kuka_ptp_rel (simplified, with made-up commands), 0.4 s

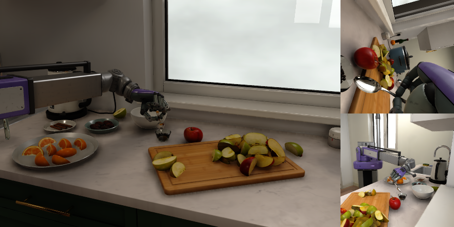R joints -40 85 239 -69 -87 55, 725 306 104, 9 -68 -73, 90 -26 36, 0, tips 17 38 104, 19 54 103, 7 32 70, -7 28 64, -17 31 57. Torso joints 694. Camera 446 -675 470, 29 90 -32, 95 -31 0

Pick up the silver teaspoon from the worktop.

PTP_REL {A1 -0.05, A2 -0.61, A3 -1.6, A4 -4.72, A5 7.26, A6 -12.58}
